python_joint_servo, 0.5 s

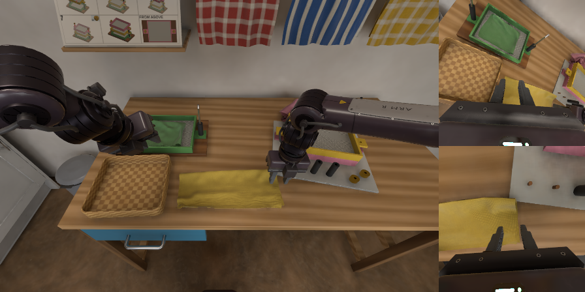R joints 101 43 -113 101 -72 6 -32, 483 -195 56, 0 3 -100, -1 -100 -3, 36. L joints 110 63 -91 131 -76 -10 -2, 484 180 235, 55 -15 -82, 24 -91 33, 27. Torso joints 683. Base. Head 0 47. Camera 135 0 594, 68 0 -73, 0 -100 0
right.servo_j([1.759, 0.742, -1.967, 1.755, -1.255, 0.100, -0.564])
right.gripper.move(0.036)
left.servo_j([1.912, 1.102, -1.582, 2.286, -1.327, -0.181, -0.034])
left.gripper.move(0.027)
torso.move(0.683)
base.move(0.000, 0.000, 0.000)
head.move(-0.001, 0.820)

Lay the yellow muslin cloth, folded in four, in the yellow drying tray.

right.servo_j([1.710, 0.740, -1.984, 1.746, -1.212, 0.060, -0.587])
left.servo_j([1.911, 1.102, -1.582, 2.285, -1.326, -0.182, -0.032])
